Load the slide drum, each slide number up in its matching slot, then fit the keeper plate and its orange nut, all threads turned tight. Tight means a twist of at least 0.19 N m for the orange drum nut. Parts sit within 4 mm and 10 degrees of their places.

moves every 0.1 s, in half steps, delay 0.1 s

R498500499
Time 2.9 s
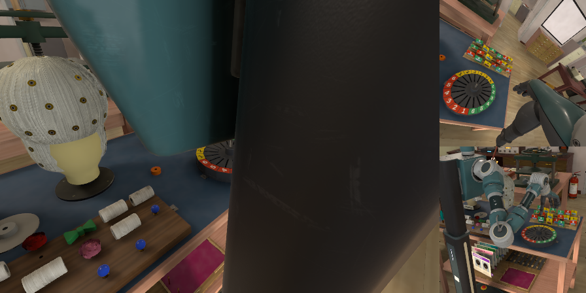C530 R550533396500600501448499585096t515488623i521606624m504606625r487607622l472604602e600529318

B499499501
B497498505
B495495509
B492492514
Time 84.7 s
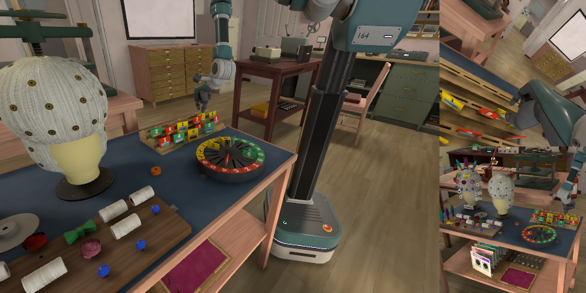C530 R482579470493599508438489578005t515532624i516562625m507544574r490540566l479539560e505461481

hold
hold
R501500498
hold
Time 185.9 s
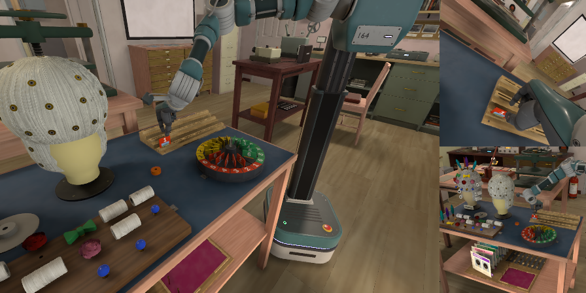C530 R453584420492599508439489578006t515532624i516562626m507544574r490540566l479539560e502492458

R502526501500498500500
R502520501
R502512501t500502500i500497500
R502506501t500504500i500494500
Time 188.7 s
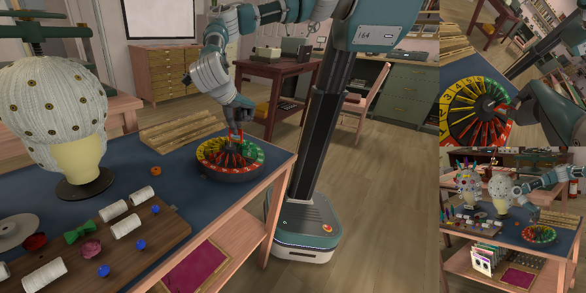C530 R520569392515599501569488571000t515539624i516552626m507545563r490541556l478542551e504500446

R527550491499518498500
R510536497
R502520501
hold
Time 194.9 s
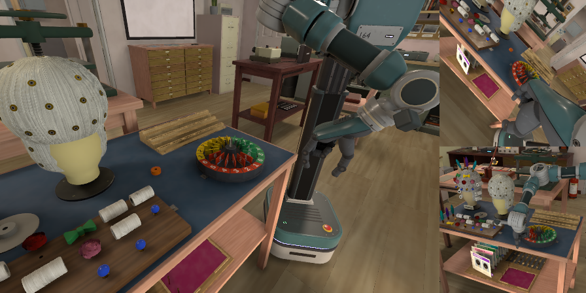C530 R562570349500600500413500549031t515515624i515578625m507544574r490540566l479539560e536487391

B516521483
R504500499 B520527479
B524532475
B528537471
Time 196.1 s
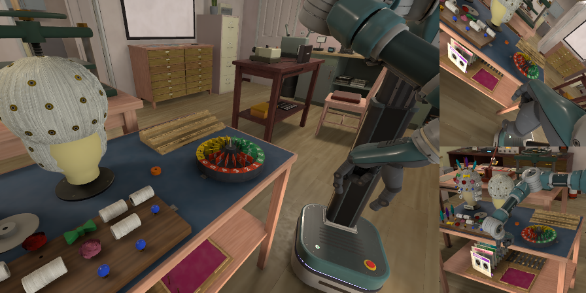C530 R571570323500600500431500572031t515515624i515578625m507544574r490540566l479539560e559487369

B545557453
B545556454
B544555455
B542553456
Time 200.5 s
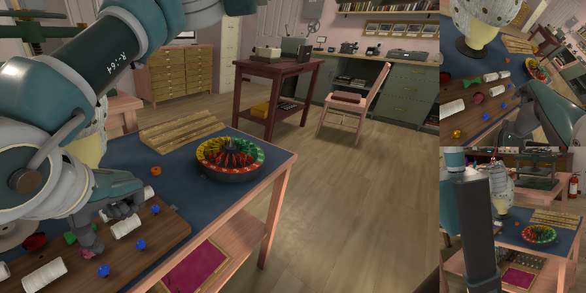C530 R455570306500600500517500598031t515515624i515578625m507544574r490540566l479539560e485487346

B537499476
B533499478
B529499480
B526499483
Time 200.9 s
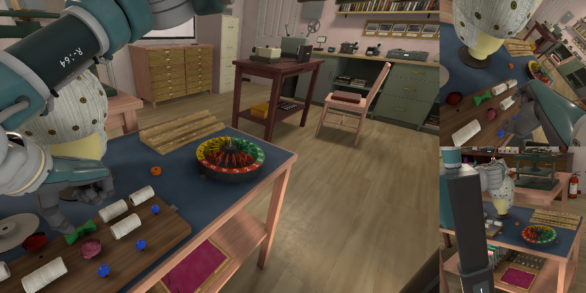C530 R442570313500600500524500597031t515515624i515578625m507544574r490540566l479539560e475487350

B522500486
B518500488
B513500491
B508500494
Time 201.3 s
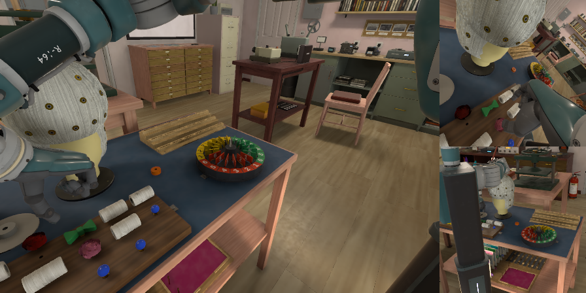C530 R435570318500600500528500596031t515515624i515578625m507544574r490540566l479539560e469487353

hold
hold
hold
hold
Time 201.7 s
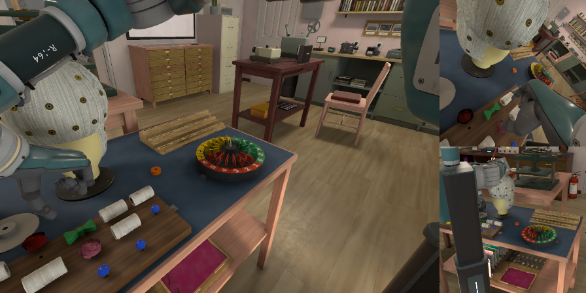C530 R434570318500600500529500596031t515515624i515578625m507544574r490540566l479539560e469487353

hold
R490494501500492500500
R478490502500484500500
R456494505500468500500
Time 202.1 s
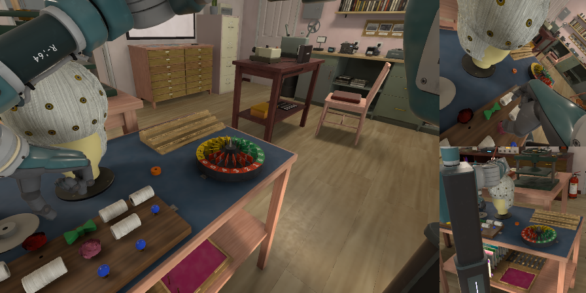C530 R432569319500600500525500597031t515515624i515578625m507544574r490540566l479539560e469486353

R434506509500454500500
R416514512501444502500
R410520513501438502500
R408526514502436501500
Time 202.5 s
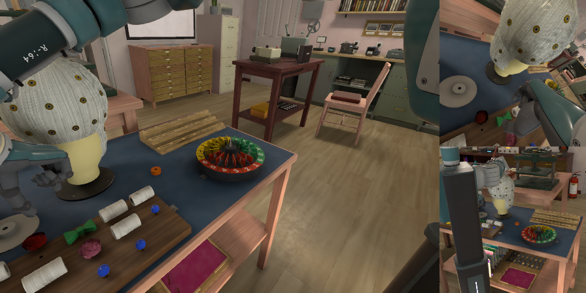C530 R417571321500600499491501600031t515515624i515578625m507544574r490540566l479539560e468486350

R407532514501436502500
R408540512501436502500
R412548511501438502500
R428552509501448502500
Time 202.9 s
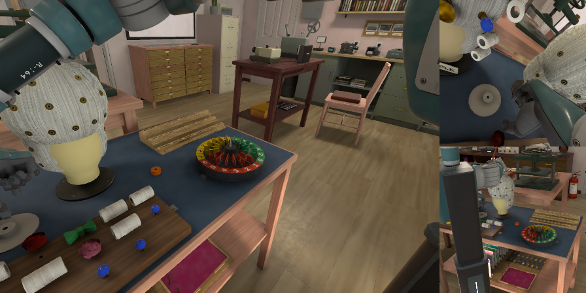C530 R397579324501600500447500585031t515515624i515578625m507544574r490540566l479539560e467490347

R446552508501462502500
R470544504499478502500
R487532499499490502500
R499516498
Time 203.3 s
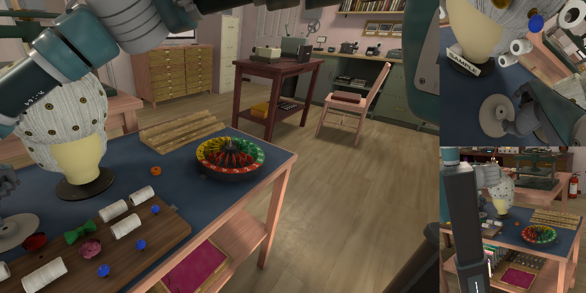C530 R386590326501600500428501570031t515515624i515578625m507544574r490540566l479539560e467497342

hold
R504498499501500502500
hold
hold
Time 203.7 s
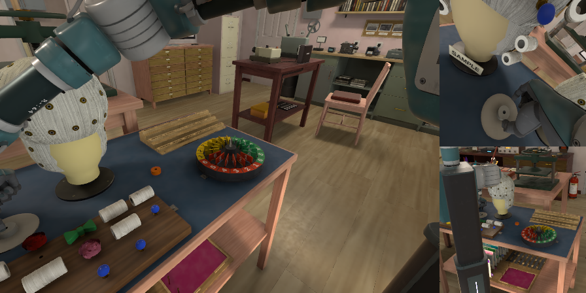C530 R386591326500600500428500569031t515515624i515578625m507544574r490540566l479539560e467498342

hold
R503506497
R503516495
R503526495
R503528497
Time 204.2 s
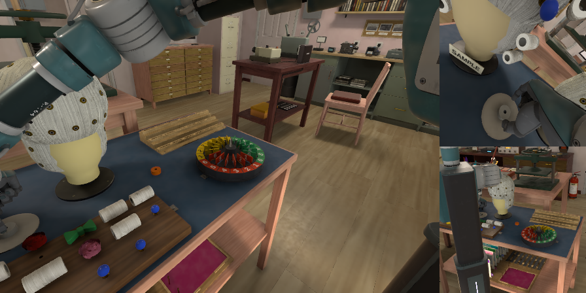C530 R386593325500600500428500569031t515515624i515578625m507544574r490540566l479539560e467500340

R504524499
R503514497t500503500i500497500
R504508499t500505500i500495500
hold
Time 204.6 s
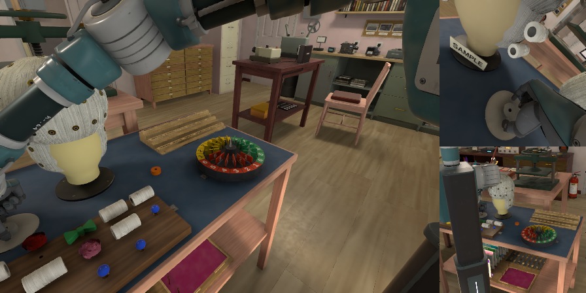C530 R386598325500600500428500569029t515516624i515577625m507544574r490540566l479539560e468503338

R502500499t500504500i500495500
Rt500504500i500495500
hold
Rt500504500i500495500
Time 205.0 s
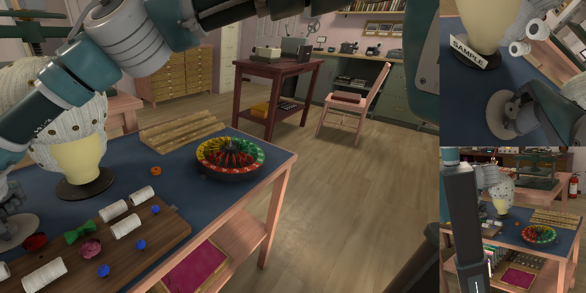C530 R386599325500600500428500569021t515522624i515570625m507544574r490540566l479539560e468504338

Rt500504500i500495500m499500501
hold
Ri500497499
R504496499t500509498i501491497m500500498r500500498l500500498
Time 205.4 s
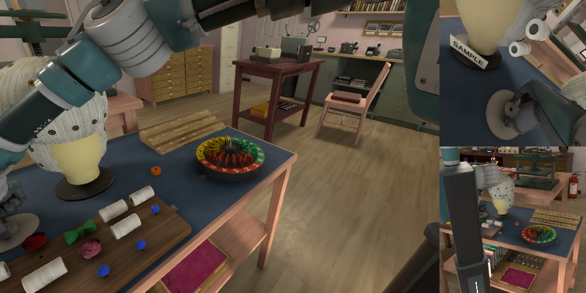C530 R386599325500600500428500569017t515524625i515568626m506544574r490540566l479539560e468504338

Rt501516496i502485495m500500497r500500497
Rt501517495i502484495l501500497
Rt501517496i502484496m500500497r500500497
Rm500500497r500500497l501500497
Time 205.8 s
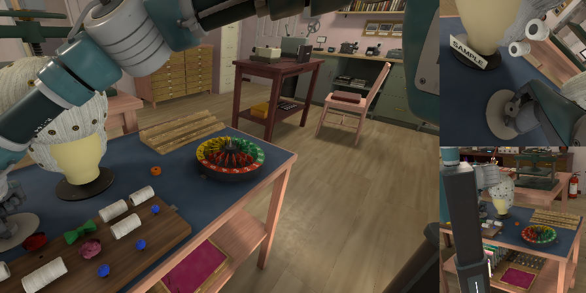C530 R386599325500600500428500569015t515525624i515566625m506544571r490540563l479539557e468503338

R502492499t502516496m500500497r500500497
R502484499m500500497r500500497l500500498
R506464498m500500497r500500497l500500498
R509440496
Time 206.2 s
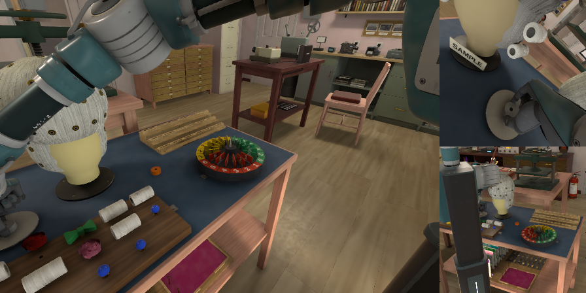C530 R387593325500600500428500569015t515525624i515566625m506544567r491540559l479540554e467501340

R525422493500496500500m500500497r500501498l500501498
R555418488500490500500
R583424486500484500500m500500497r499501498l500501498
R605438491499480498500
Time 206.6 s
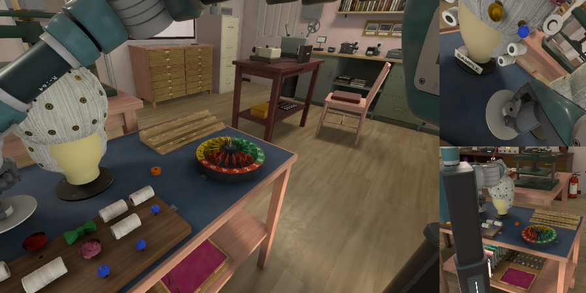C530 R397579323499600500423499564015t515525624i515566625m506544564r490540558l479541552e470487355

R619452504499476498500e543448586
R623464519499474498500m500501499r500502499l500501499
R621474534499474498500
R617482546499476498500
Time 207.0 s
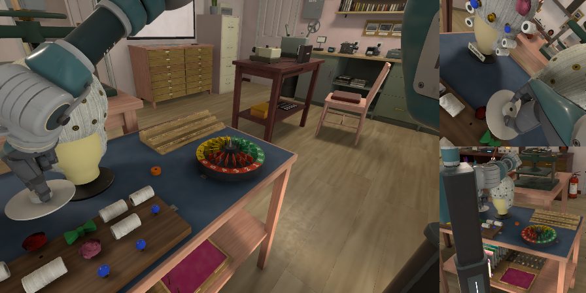C530 R422570327499600500413499549015t515525624i515566625m506545563r490542556l478542551e481478374

R612486557499476498500
R609488567500476500500
R604492574500476500500
R601494577499476498500
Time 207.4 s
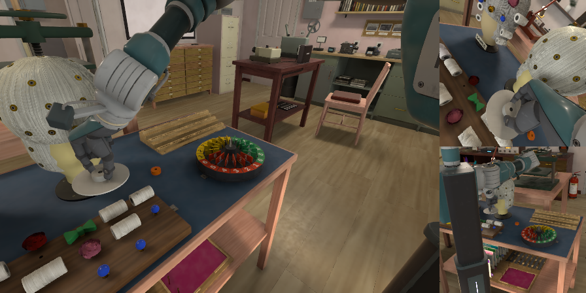C530 R444568342499600500406499533016t515525624i515566625m506545562r490542556l478542551e506477394

R596496582501478498500
R593498585502478499500e686522546
R593500587500480500500
R593502587500480500500
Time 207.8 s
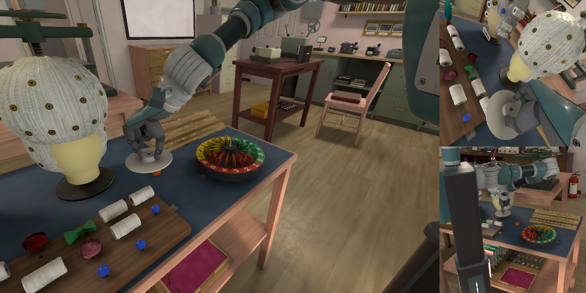C530 R464567360500600500402500517016t515525624i515566625m506545562r490542556l478542551e545482404

R593502587500480500500
R593504587500480500500
R593506587500480500500e577410478
R593506585502480499500
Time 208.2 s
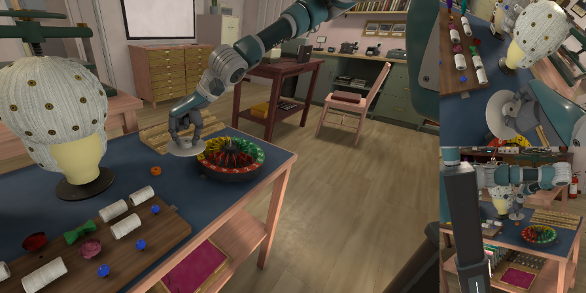C530 R484568378500600500400500503016t515525624i515566625m506545562r490542556l478542551e573474400

R594508583502478499500
R595510578500480500500
R590510567500482500500
R578512554500486500500
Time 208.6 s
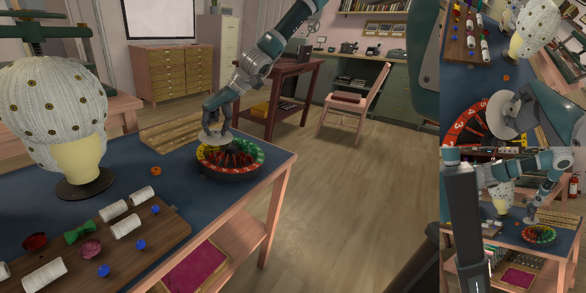C530 R504570396500600501401500488016t515525624i515566625m506545562r490542556l478542551e573454397

R559512536500490500500
R536514518499492498500
R514512507
R504508501
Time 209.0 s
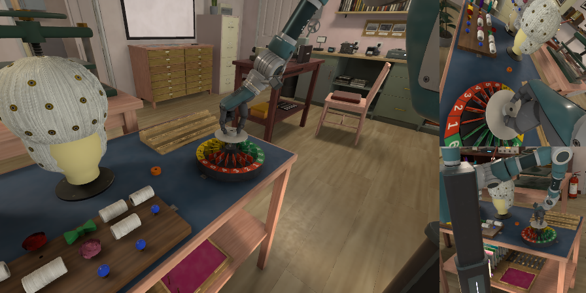C530 R513573402500600500402500482016t515525624i515566625m506545562r490542556l478542551e570452397

hold
hold
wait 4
R497500497
R495500497
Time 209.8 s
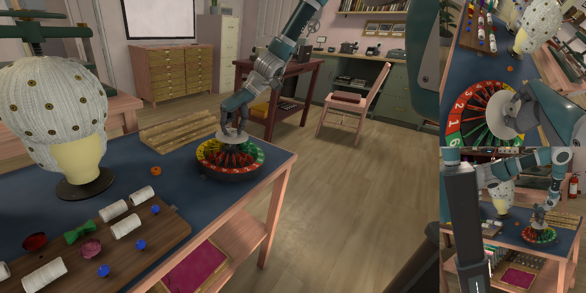C530 R513573402500600500402500482016t515525624i515566625m506545562r490542556l478542551e570452397

hold
hold
hold
R501502496
R501504496501500502500
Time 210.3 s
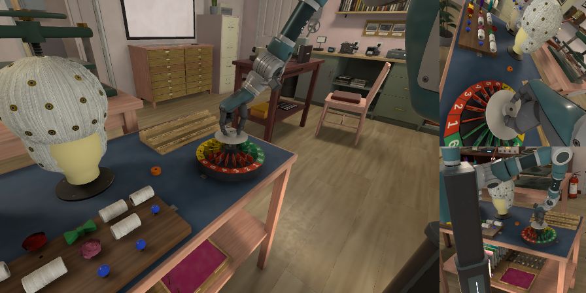C530 R512573402500600500402500482016t515525624i515566625m506545562r490542556l478542551e570453397

R501506496
R501504498
R501506498
R499506498
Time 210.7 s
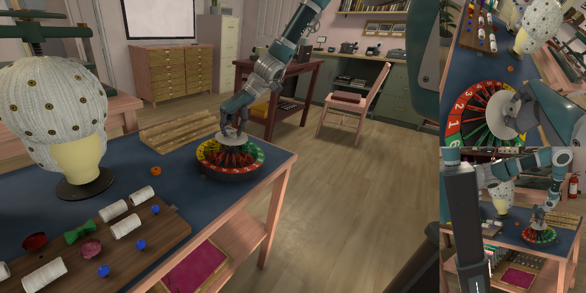C530 R513575401499600500402500482016t515525624i515566625m506545562r490542556l478542551e571454397

R498506499
R499508498
R499510498
R499510498
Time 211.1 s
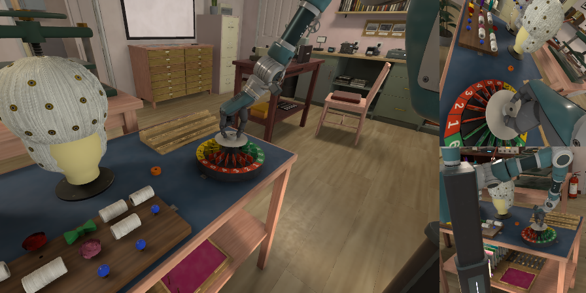C530 R512577401499600500402500482016t515525624i515566625m506545562r490542556l478542551e571456398

R499508496
R501510496
R499510498
R499510498
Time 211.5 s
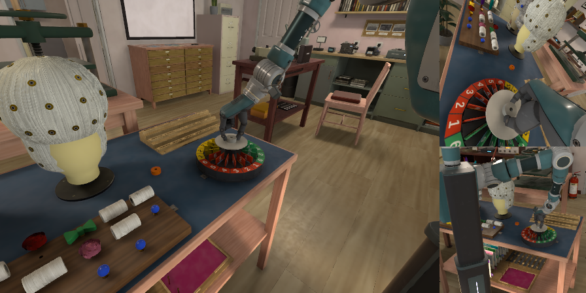C530 R512579401499600500402499482016t515525624i515566625m506545562r490542556l478542551e571458399

R499510498
R499508498
R499508498
R499510498
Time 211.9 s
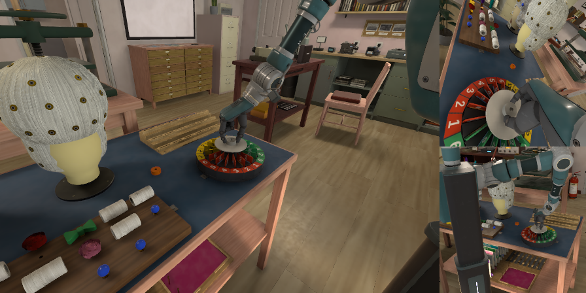C530 R512581401499600500402499482016t515525624i515566625m506545562r490542556l478542551e571460399

R499510498
R499508498
R501506498
R499504498
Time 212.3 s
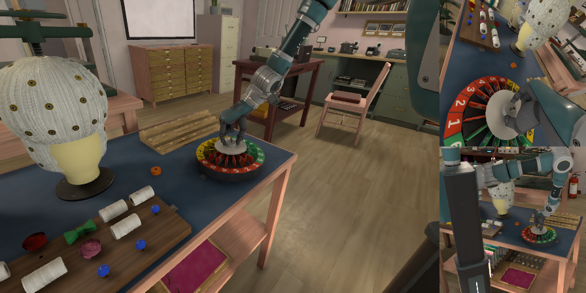C530 R512583401499600500402500482016t515525624i515566625m506545562r490542556l478542551e571462399

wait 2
R499500498t501513497i502487497r500501500
Rt501505499i501495499
R499498498t500499500i500501500r500499500
R499496498i500501500r500499500
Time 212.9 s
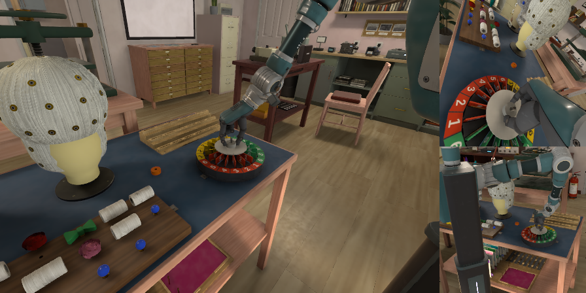C530 R512583401499600500402499482016t515524624i515567625m506545562r490543556l478542551e571462399

R499492498t500498500i500502500
R499482496t500501500i500499500
R497464497500502500500t500498500i500502500
R490450494500506500500t500494500i500507500m500499504r500499502l500499501
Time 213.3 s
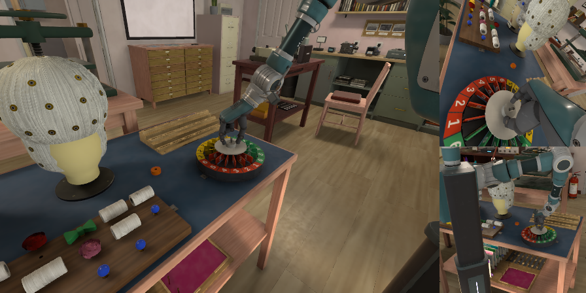C530 R512581401499600500402499482018t515523624i515568626m506545562r490542556l478542551e571458399

R468452488500518500500t500495500m500499506r500499506l500498505
R441462480500532500500t500496500r500499505l500499504
R427480476500540500500m500500506l501498504e548560496
R427496476499542498500m500500506r500500502l501499504
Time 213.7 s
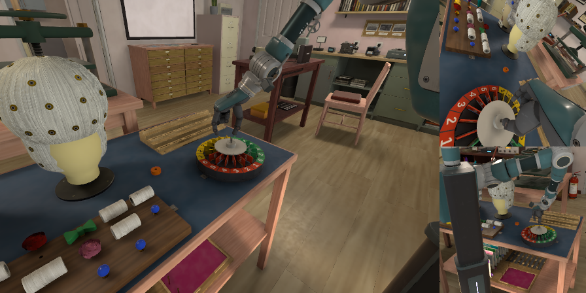C530 R504571398500600500400500499026t515518624i515575626m506544568r490541561l478540555e579461396

R423506475500544500500r500500502l501499504e515600509
R409516468499550498500m500500503
R396524465500558500500r500500502e421598529
R392530466500560500500r500500502l500500501e375562537
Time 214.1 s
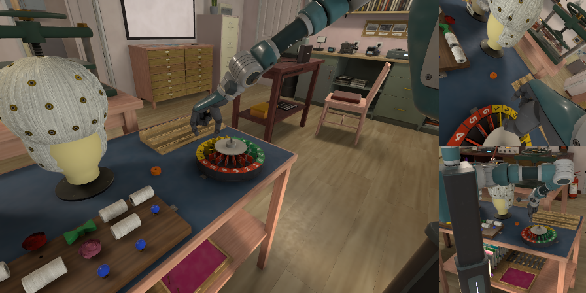C530 R486574393501600499406501534027t515518624i515576626m506544574r490541563l479539559e574482400

R397534469500558500500e327518533
R404536472502554499500r500500502e296478519
R410538474502552499500e287464492
R421540475500546500500
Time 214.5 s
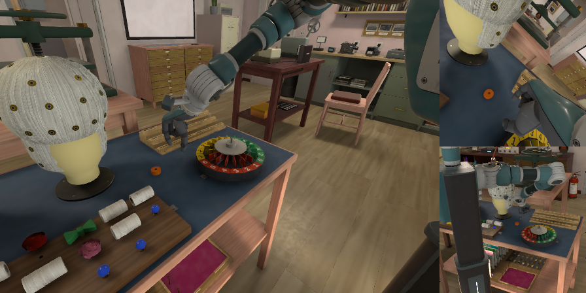C530 R465582387500600499427501569027t515517624i515576626m506544574r490540566l479539559e533481403

R437544473500538500500
R458540480500526500500
R478530487500514500500e469538483
R492516494499506502500
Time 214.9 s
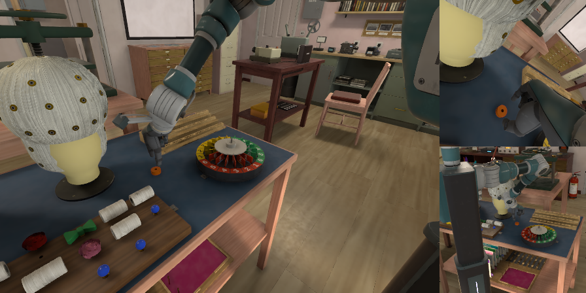C530 R452591382500600500446501584027t515517624i515576626m506544574r490540566l479539559e511483396

R504506501
hold
hold
hold
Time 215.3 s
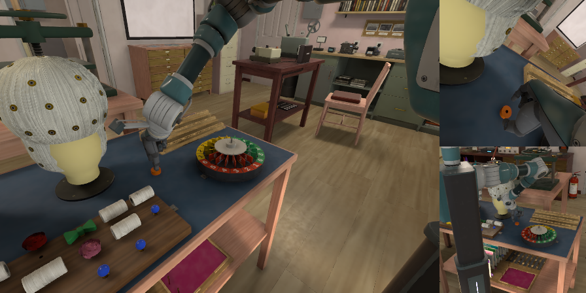C530 R452592382500600499448501585027t515517624i515576626m506544574r490540566l479539559e511485397

hold
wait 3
R504498499
hold
hold
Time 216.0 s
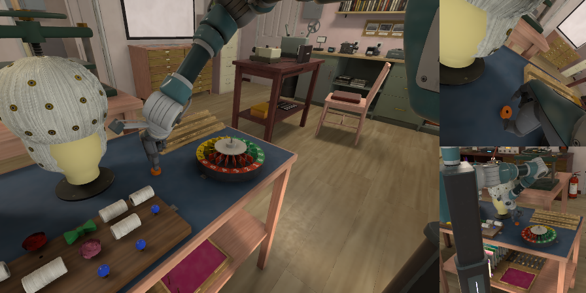C530 R452592382500600499447501585027t515517624i515576626m506544574r490540566l479539559e512485397

R502498499
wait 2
R504502499
R504510501502500499500
R505520503e497518497
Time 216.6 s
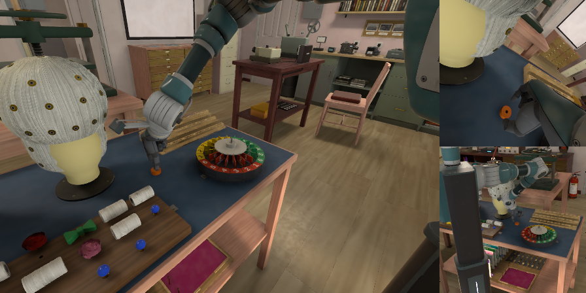C530 R452593383500600499447501585027t515517624i515576626m506544574r490540566l479539559e511485397

R505528503e497522497
R506526500e497518497
R502516499t500501500i500499500e497514497
R501508498t500505500i500494500e499510498
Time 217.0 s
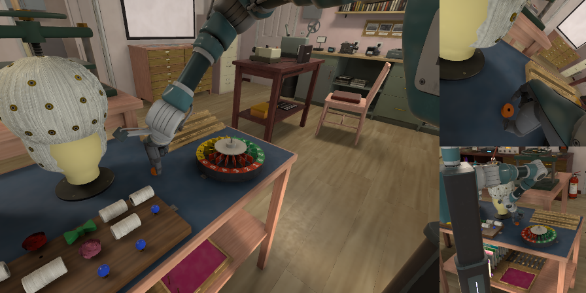C530 R453598383500600500447500585027t515517624i515576626m506544574r490540566l479539559e511489396

R501504498500502500500e499510498
Rt500505500i500494500e500502500
Rt500504500i500494500
Rt500504500i500494500
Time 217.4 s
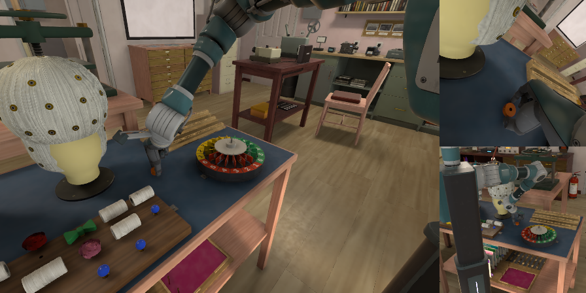C530 R453599383500600500448500586019t515522624i515570626m506544574r490540566l479539559e511490396

Rt500504500i500494500
Rt500504500i500494500
Rt500504499i500495498
Rt501510497i502489496m500500498r500500498l500501498
